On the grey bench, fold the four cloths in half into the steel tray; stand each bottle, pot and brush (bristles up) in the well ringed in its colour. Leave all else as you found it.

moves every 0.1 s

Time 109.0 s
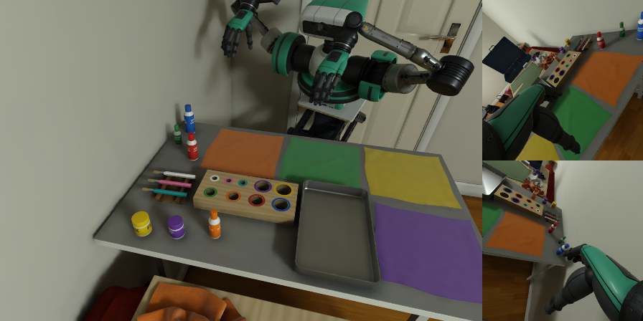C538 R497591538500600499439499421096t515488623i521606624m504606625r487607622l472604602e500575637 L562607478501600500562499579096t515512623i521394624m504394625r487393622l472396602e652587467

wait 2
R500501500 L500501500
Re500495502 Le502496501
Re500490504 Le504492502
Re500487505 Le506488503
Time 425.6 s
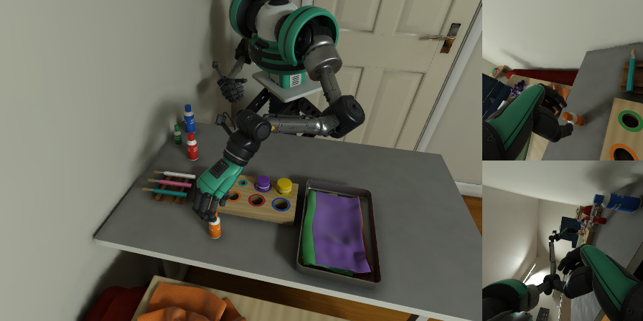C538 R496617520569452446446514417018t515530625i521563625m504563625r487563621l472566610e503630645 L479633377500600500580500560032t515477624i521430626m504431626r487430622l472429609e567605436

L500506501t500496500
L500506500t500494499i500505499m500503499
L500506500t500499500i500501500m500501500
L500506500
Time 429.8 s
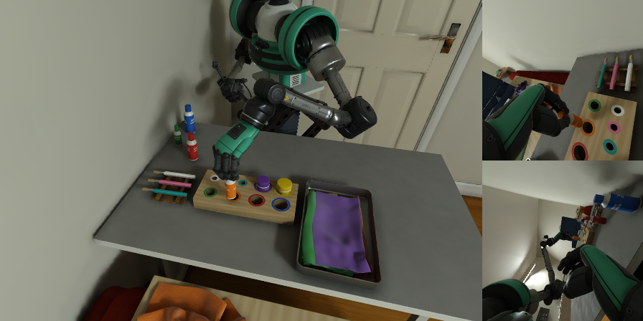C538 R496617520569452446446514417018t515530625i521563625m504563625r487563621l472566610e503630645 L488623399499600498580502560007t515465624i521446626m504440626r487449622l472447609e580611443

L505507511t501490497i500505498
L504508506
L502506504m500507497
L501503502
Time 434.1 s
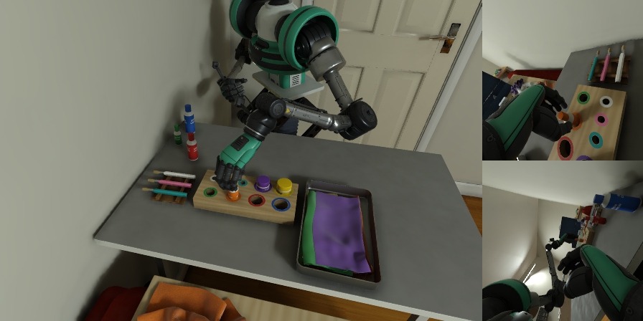C538 R496617520569452446446514417018t515530625i521563625m504563625r487563621l472566610e503630645 L490634403498600497580503560031t515476624i521431625m504430625r488434622l472431609e583616449

Lr500493500l501495500
hold
hold
Ll500499500
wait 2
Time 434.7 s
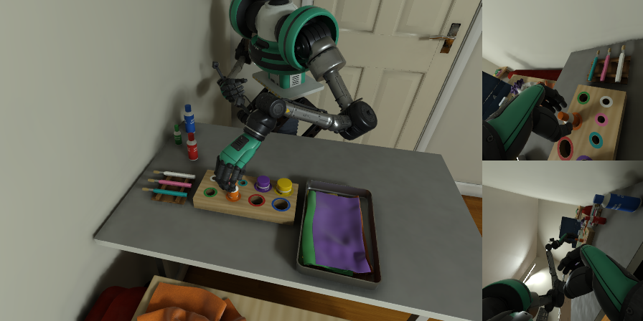C538 R496617520569452446446514417018t515530625i521563625m504563625r487563621l472566610e503630645 L490634403498600497580503560032t515477624i521430625m504429625r487429622l472427609e583616449

L500496500
L500491501
L500485501
L498483502
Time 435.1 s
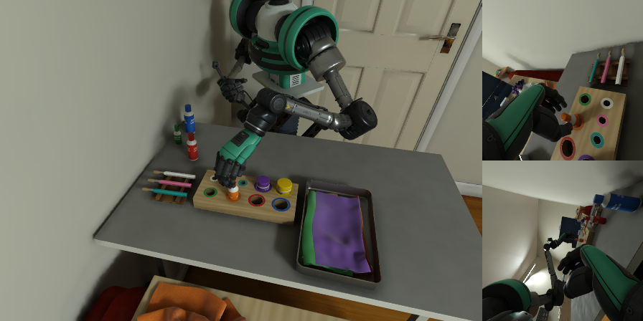C538 R496617520569452446446514417018t515530625i521563625m504563625r487563621l472566610e503630645 L490630403498600497580503560032t515477624i521430625m504429625r487429622l472427609e583615448

L495483507500501499500
L491485514501502499500
L485488522502503498500
L481492529502504498500
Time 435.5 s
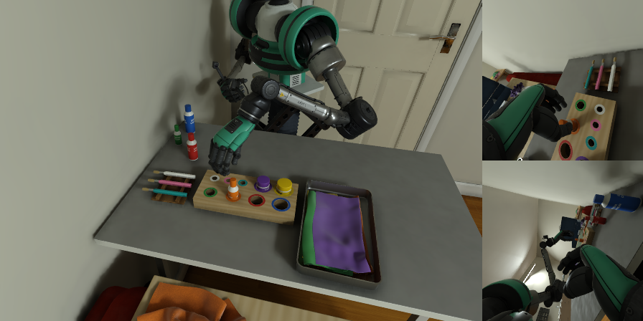C538 R496617520569452446446514417018t515530625i521563625m504563625r487563621l472566610e503630645 L485625410500600499582501557032t515477624i521430625m504429625r487429622l472427609e581612445

L479496533502505499500
L479498534501505500500
L478499533500505500500
L478500534500506501500
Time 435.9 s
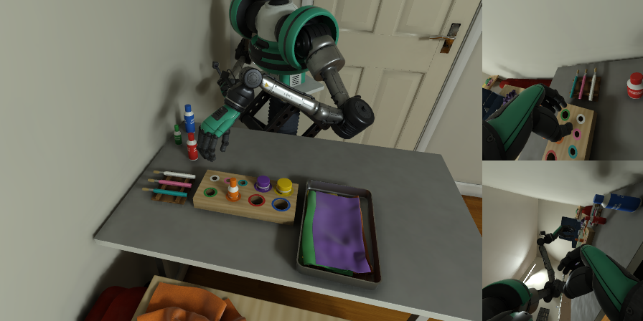C538 R496617520569452446446514417018t515530625i521563625m504563625r487563621l472566610e503630645 L477624423501600499586499551032t515477624i521430625m504429625r487429622l472427609e576609441

L478501534501506501500
L479501534501506501500
L478501533500505500500
L478501534500505500500
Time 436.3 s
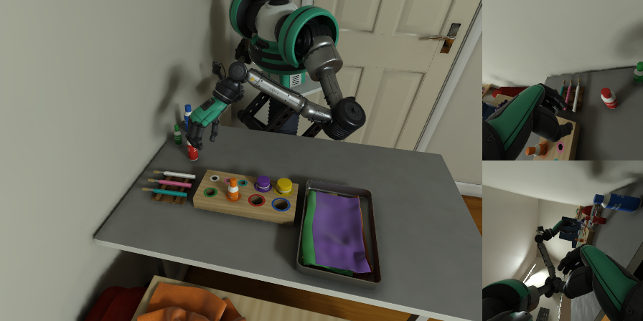C538 R496617520569452446446514417018t515530625i521563625m504563625r487563621l472566610e503630645 L468625437501600499590499544032t515477624i521430625m504429625r487429622l472427609e569609438

L478501534500506500500
L479502534501506501500
L481503530501504501500
L484504526
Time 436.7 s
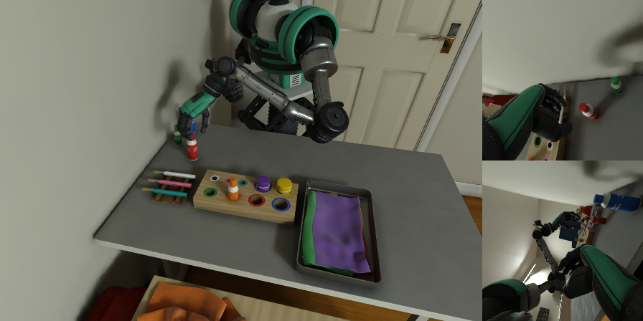C538 R496617520569452446446514417018t515530625i521563625m504563625r487563621l472566610e503630645 L460626451500600500593500538032t515477624i521430625m504429625r487429622l472427609e558612439

L487505521500501500500
L489505518500501500500
L492504513
L494503509
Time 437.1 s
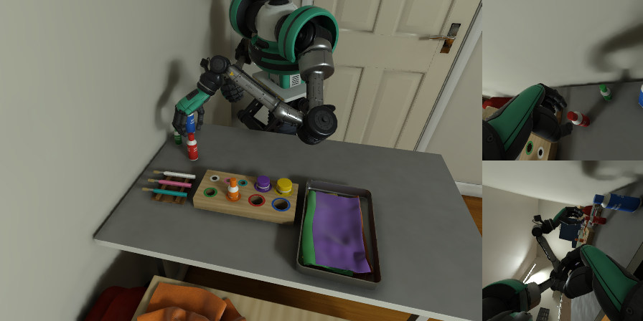C538 R496617520569452446446514417018t515530625i521563625m504563625r487563621l472566610e503630645 L456627457501600500593500537032t515477624i521430625m504429625r487429622l472427609e552616441

L497502505
hold
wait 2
L500501500t500498500i500501500m500501500r500502500l500502500
L500503500t501493499i500504499m500502499
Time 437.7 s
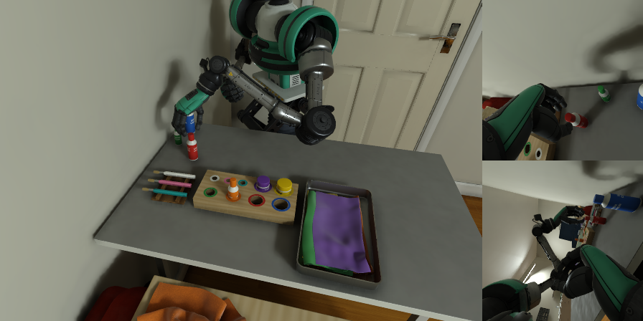C538 R496617520569452446446514417018t515530625i521563625m504563625r487563621l472566610e503630645 L455628458500600500593500537032t515477624i521430625m504430625r487429622l472427609e551616441

L501505501t500498500i500501500m500501500
L501506501t500493498i500504499m500502499
L501506501t499502500i500500501m500501500
L500506500500500501500
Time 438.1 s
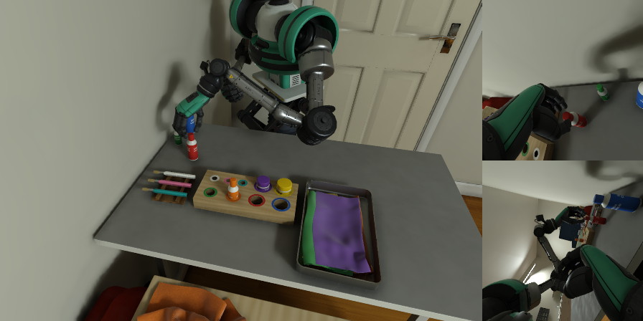C538 R496617520569452446446514417018t515530625i521563625m504563625r487563621l472566610e503630645 L456630458501600500593500537023t515471623i521433625m504432625r487431622l472429609e552617442

L500505500t500504501i500498500
L500505500
L500506500
L500506500
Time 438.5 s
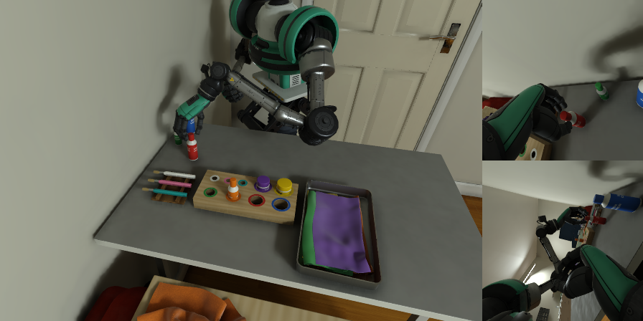C538 R496617520569452446446514417018t515530625i521563625m504563625r487563621l472566610e503630645 L456633458500600500593500537028t515475624i521432625m504432625r487431622l472429609e553617442

L500505500
L500504500
hold
hold
